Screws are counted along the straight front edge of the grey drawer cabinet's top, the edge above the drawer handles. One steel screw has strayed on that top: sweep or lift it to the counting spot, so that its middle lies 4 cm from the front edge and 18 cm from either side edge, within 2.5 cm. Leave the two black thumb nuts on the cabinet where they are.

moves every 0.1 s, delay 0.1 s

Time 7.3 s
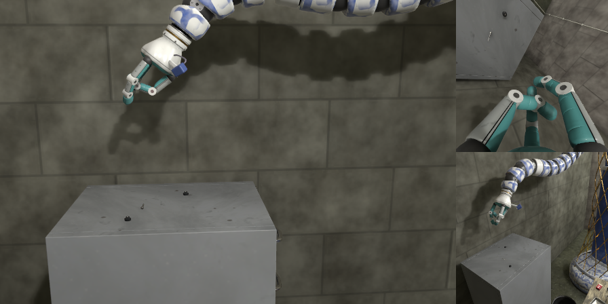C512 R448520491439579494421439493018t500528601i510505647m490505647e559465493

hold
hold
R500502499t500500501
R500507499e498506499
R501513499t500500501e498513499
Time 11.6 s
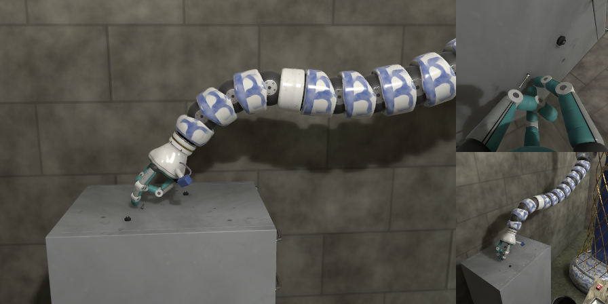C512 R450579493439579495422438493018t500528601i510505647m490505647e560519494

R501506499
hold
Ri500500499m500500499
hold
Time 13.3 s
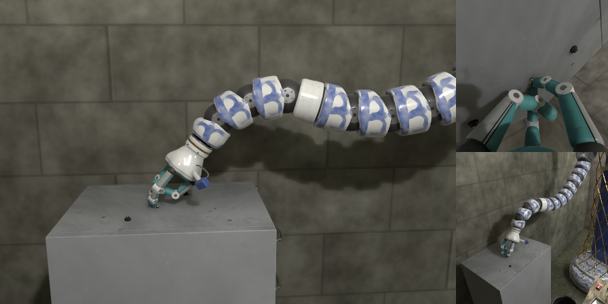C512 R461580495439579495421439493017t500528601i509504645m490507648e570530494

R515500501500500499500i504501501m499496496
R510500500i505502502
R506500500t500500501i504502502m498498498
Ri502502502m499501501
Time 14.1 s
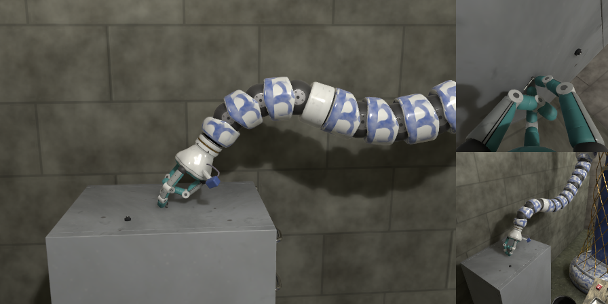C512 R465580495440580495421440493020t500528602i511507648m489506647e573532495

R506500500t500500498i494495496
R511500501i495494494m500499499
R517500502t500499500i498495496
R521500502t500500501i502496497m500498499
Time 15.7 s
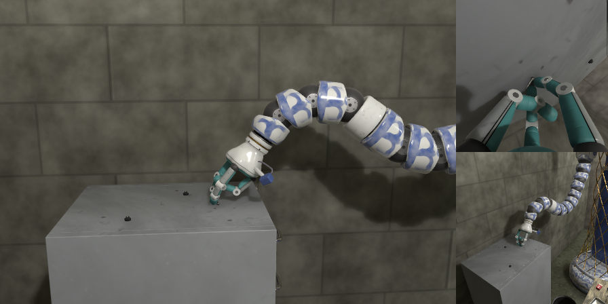C512 R498580501442581495419441493017t500528602i510506647m490503644e599547496

R529500504t500500501m498498499
R526500503500500499500i500499500m498502503
R523500503m500506505
R519500502t500500499m504507503
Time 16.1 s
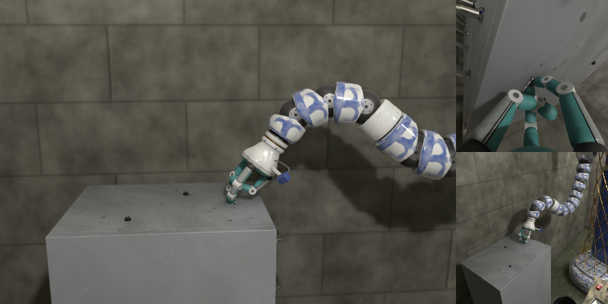C512 R505580502442581495419442493019t500528602i510506647m489506646e606550497

R516500502500500499500t500500498m504505502
R513500502i499497499m503502501
Ri499496499m499498500
Rt500500501i499495499m498496499
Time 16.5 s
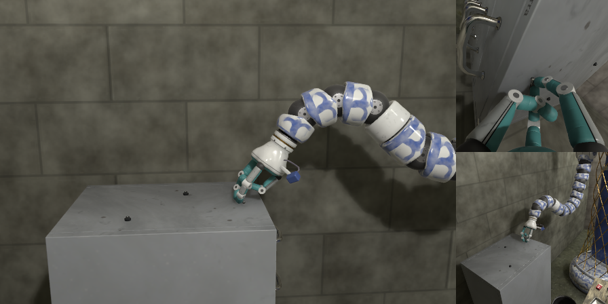C512 R510580503442582495419442493019t500528600i510506647m492510648e609551497

Rm498496498
Rt500500502i500495499m497495498
Ri501495499m496494497
Rm495495498
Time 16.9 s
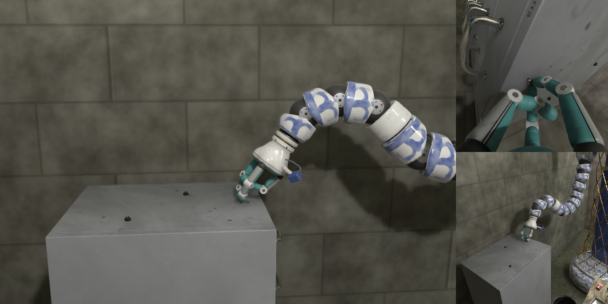C512 R510580503442582495419442493017t500528603i510505646m489504645e609551497

Ri502497500
Rt500500499i502498500m498500502
Rt500500498i503499501m501504504
R500498499i503500501m507505502
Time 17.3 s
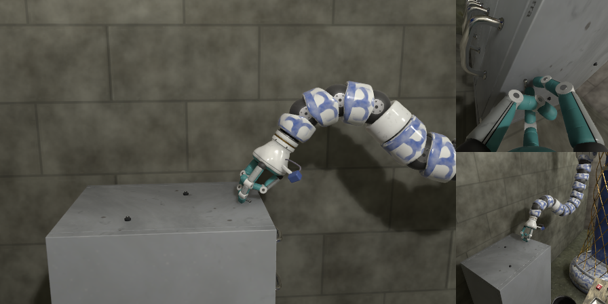C512 R510579503442582495419442493018t500528602i510504646m488503645e609551497

R498495499i502502501m509507501
R497487499i502503501m507505500
R497477499t500500501i500503500m499500500
R500465499500500501500t500500502i499501500m495497500
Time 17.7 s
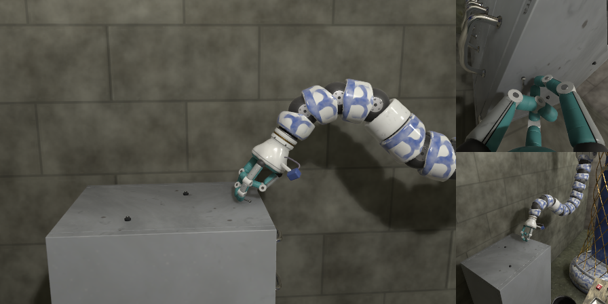C512 R509576503442582495419442493019t500528601i512507647m495510647e607550497

R502455499500500502500i498499500m495496500
R507448499500500503500
R513443500500500503500
R519448500500500502500t500500499
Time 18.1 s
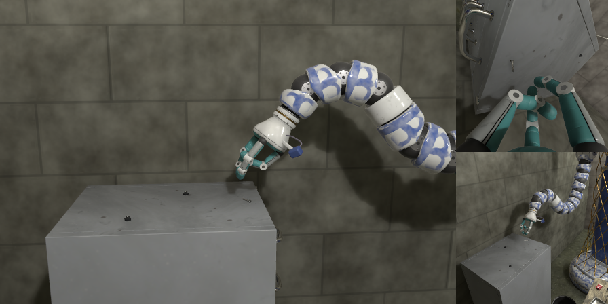C512 R511561503440580495420440493018t500528603i510506647m490506647e605543498

R521454500500500502500t500500498e502482507
R518467499e503487512
R511481499500500501500
R505491499t500500501
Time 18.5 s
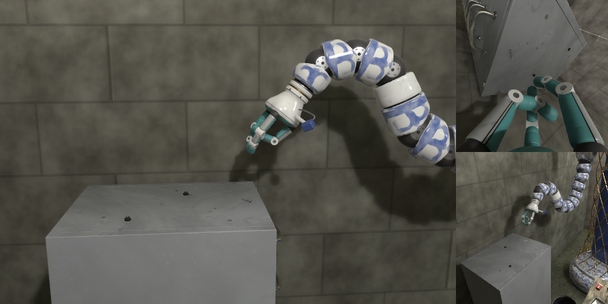C512 R516549503439579495421438494018t500528601i510506647m490506647e606539500

hold
hold
Rt500500501
hold
Rt500498506i498499500m501499500
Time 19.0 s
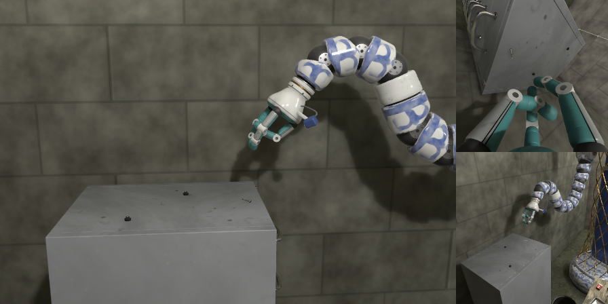C512 R517548503439579495422438494018t500528602i510506647m490506647e606538501

Rt500465539i509505500m491505500
Rt500443542i519511499m480511499
Rt500438533i525514500m475514500
Rt500440512i528516501m472516501
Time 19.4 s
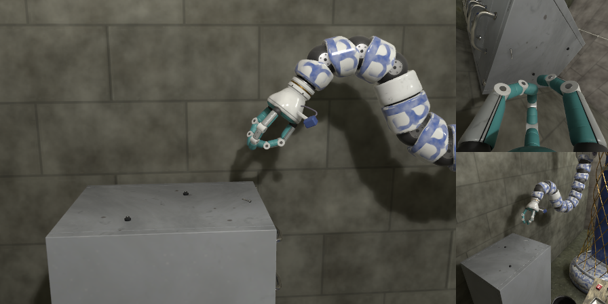C512 R517548503439579495422438494034t500480644i524514647m476514647e606538501

Rt500462504i533519501m467519501
Rt500460501i538522499m462522499
Rt500472500i527516499m473516499
hold
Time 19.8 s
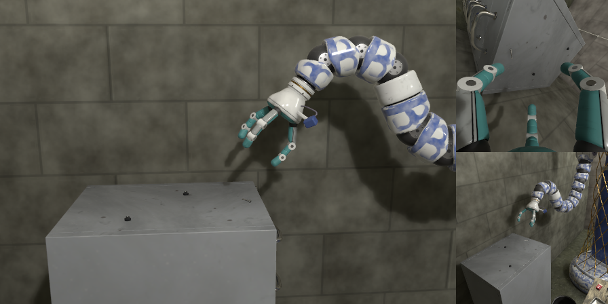C512 R517548503439579495422438494130t500429649i564537648m436537648e606538501

Rt500492499i507504499m493504499
Rt500496499i504502499
Rt500496499
Rt500496499
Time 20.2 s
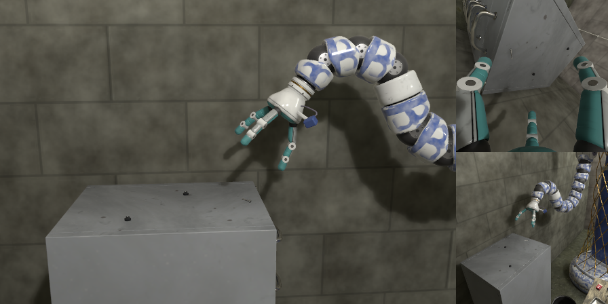C512 R517548503439579495422438494142t500418647i571541647m429541647e606538501

Rt500499500
hold
Rt500501500
hold
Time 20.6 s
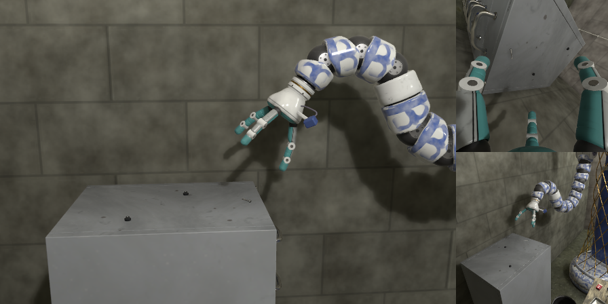C512 R517548503439579495422438494142t500418647i571541647m429541647e606538501

hold
hold
hold
hold
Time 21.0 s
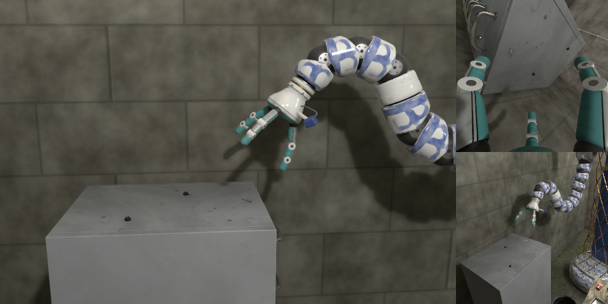C512 R517548503439579495422438494142t500418647i571541647m429541647e606538501

done
